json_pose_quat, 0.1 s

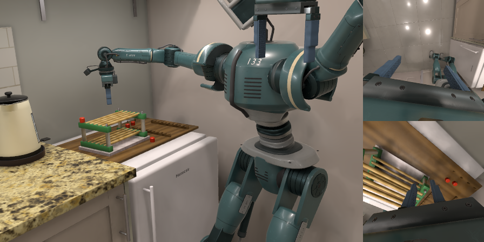R 309 -657 174, 0 0 -100, -39 -92 0, 34. L 389 412 454, 0 0 -100, 0 -100 0, 110. Base. Camera 960 920 535, -53 -81 -27, -83 56 -4
{"right": {"position": [0.309, -0.657, 0.174], "rotation": [0.000, 0.981, -0.196, -0.002], "gripper": 0.034}, "left": {"position": [0.389, 0.412, 0.454], "rotation": [0.000, 1.000, 0.000, 0.000], "gripper": 0.110}, "base": [0.000, 0.000, 0.000]}

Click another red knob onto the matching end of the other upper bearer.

{"right": {"position": [0.264, -0.685, 0.157]}}
